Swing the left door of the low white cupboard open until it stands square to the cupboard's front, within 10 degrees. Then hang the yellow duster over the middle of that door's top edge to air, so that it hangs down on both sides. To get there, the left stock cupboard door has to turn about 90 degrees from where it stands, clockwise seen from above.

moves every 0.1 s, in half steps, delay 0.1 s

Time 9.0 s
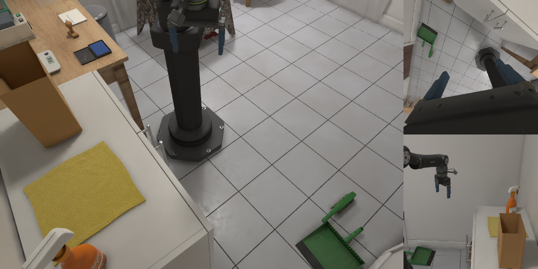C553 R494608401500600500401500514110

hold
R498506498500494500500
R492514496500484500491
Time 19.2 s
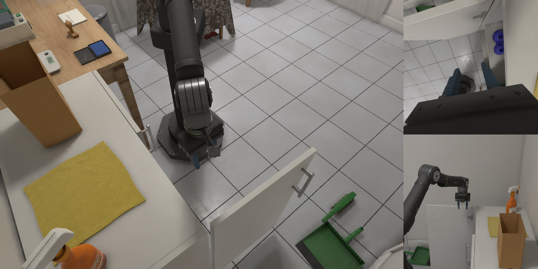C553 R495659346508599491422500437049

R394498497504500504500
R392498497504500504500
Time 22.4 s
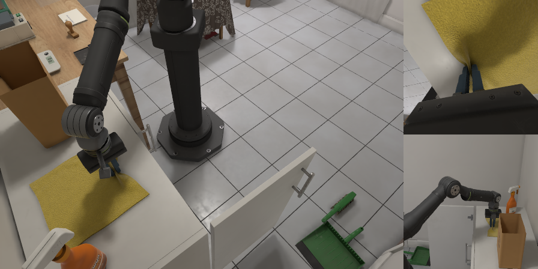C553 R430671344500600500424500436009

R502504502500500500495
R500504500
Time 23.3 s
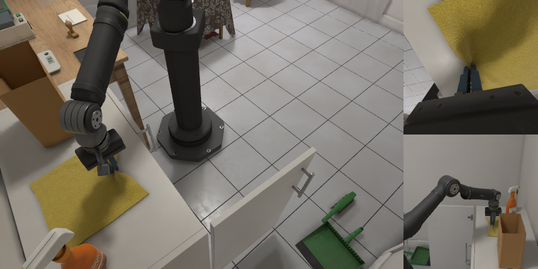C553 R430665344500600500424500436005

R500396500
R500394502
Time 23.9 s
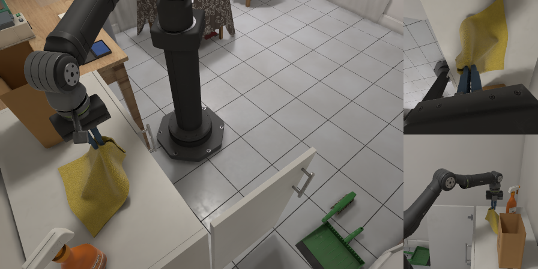C553 R430634345500600500424500436005

R500444500
R500442500
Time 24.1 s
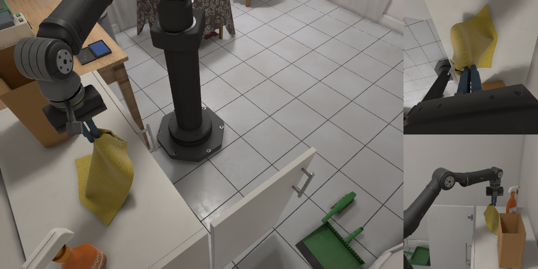C553 R430627344500600500424500436005

R500442500
R500452500
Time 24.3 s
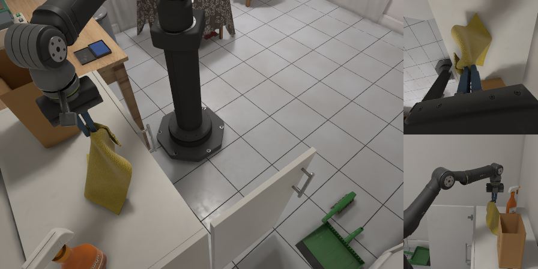C553 R430621345500600500424500436005

R500468500
R500486500
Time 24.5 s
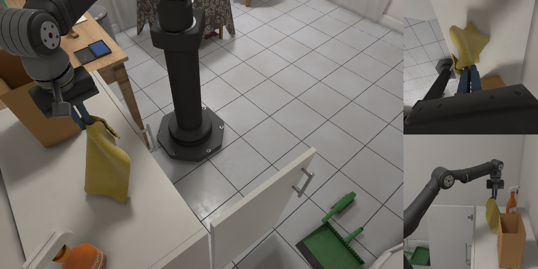C553 R430615345500600500424500436005

hold
hold
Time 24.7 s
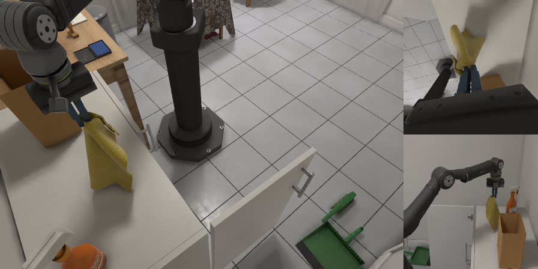C553 R430613345500600500424500436005

hold
hold
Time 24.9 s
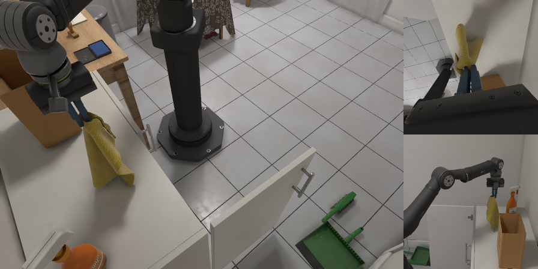C553 R430613345500600500424500436005

hold
hold
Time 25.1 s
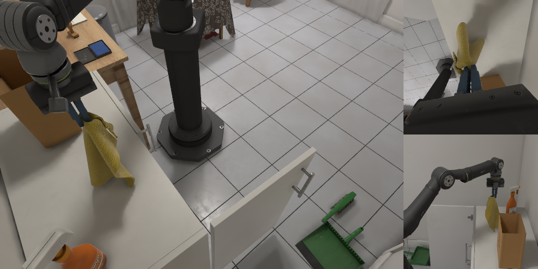C553 R430613345500600500424500436005

hold
hold
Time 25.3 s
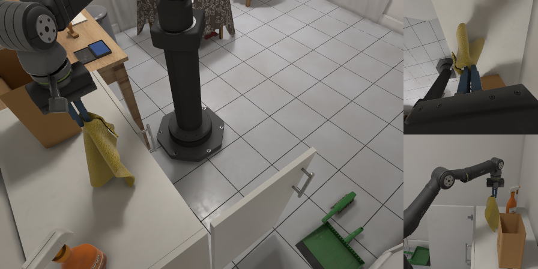C553 R430613345500600500424500436005

R512502502500506500500
R526504504500512498500
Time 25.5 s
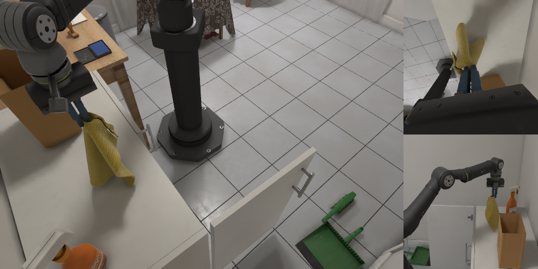C553 R430613345500600500424500436005

R548508509500522498500
R566514513500532498500
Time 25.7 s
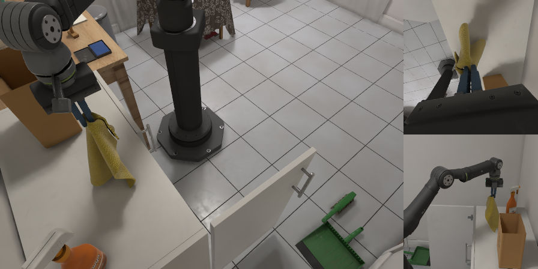C553 R433614345500600500421500439005

R586516517500540498500
R594520517500546496500
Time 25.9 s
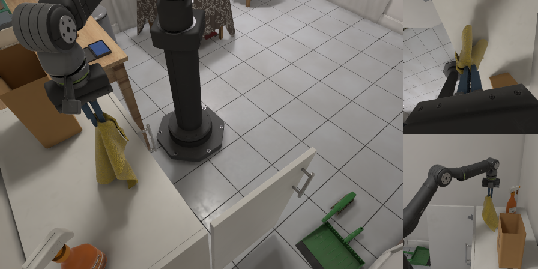C553 R440615346501600500414501449005

R600520517500550496500
R598520517500550496500
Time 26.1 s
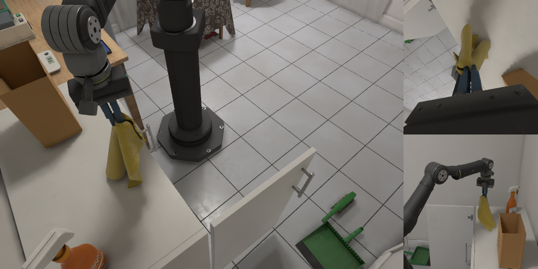C553 R450617348502600499407502464005

R594518517500550496500
R594518517500550496500
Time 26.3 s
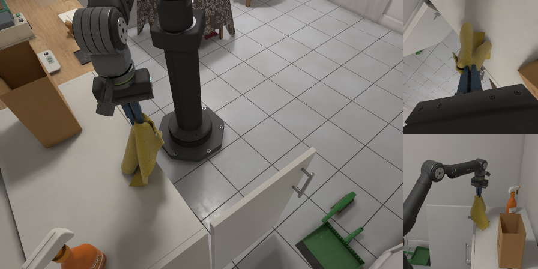C553 R461620350503600499402503483005

R592518517500550498500
R590520517500550496500
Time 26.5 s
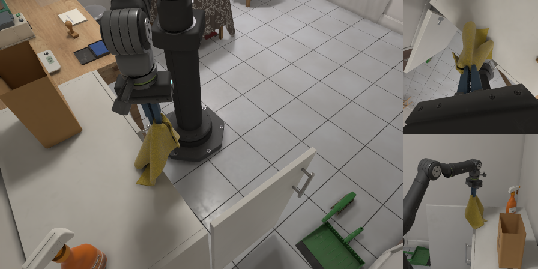C553 R472622352504600498400504502005

R592520517500550496500
R592518517500550496500
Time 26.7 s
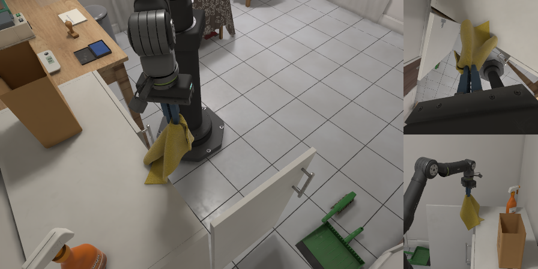C553 R482624354504600497402505521005

R596518517500550496500
R596520517500550496500
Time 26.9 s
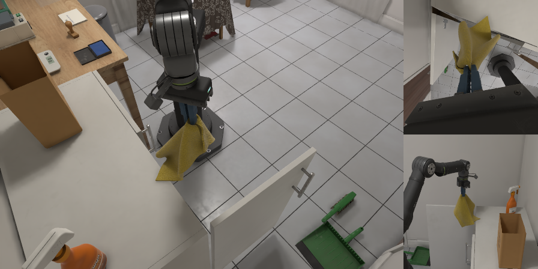C553 R492626355505600496408506539005

R602522513498548496500
R600522505496546494500
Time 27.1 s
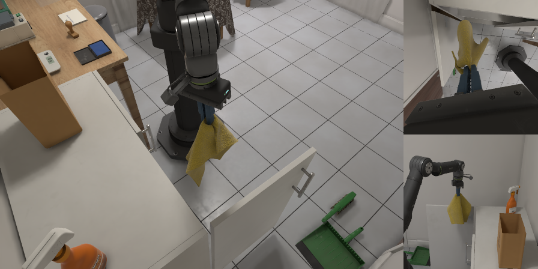C553 R503628357505600496417507555005

R600524487494538492500
R590524469490528490500
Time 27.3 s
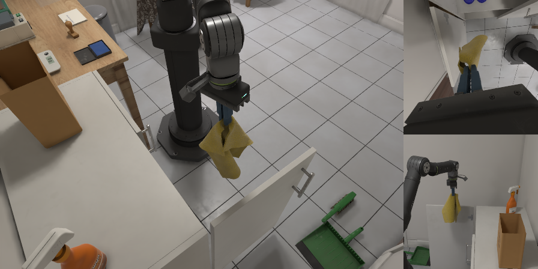C553 R514631358506600493428509569005

R581526451488518488500
R573524437484510486500
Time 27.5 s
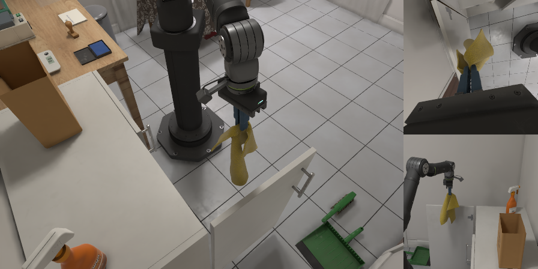C553 R524634355508599489436514576005

R563524429482504484500
R559524425480502484500
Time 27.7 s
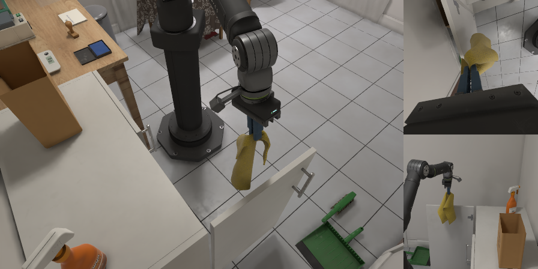C553 R532636348512598484440520578005

R551530427480500486500
R551536431480500486500
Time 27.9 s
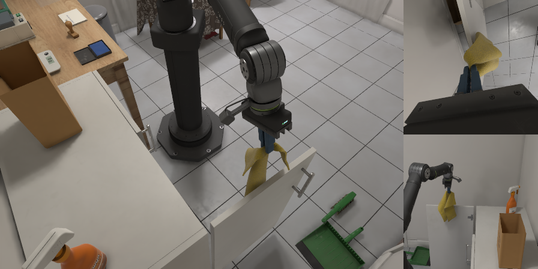C553 R539639340518596477443529577005

R547542437482500486500
R543548441482500488500
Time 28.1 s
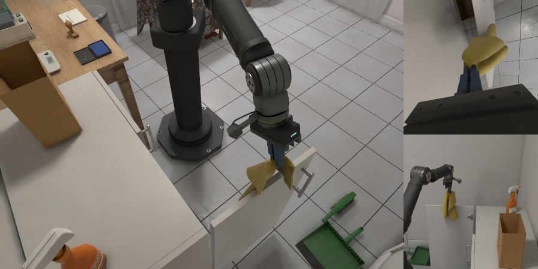C553 R544643333522593471444537574005

R537556444482500488500
R533562452484500490500
